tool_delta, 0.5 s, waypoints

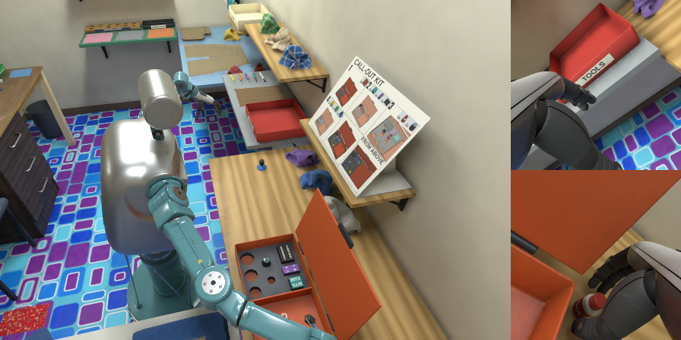R 247 975 291, 0 100 0, 100 0 4, 43, tips 15 18 124, 22 76 125, 4 77 125. L -238 861 1378, 0 100 0, -94 0 -34, 96, tips 15 12 123, 21 -106 124, 4 -106 125. Base. Camera 1012, 0 66 75, 100 0 0

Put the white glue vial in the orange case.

R500500500500500500488t500506500i500493500m500493500 L500500500500500500500 B500500500
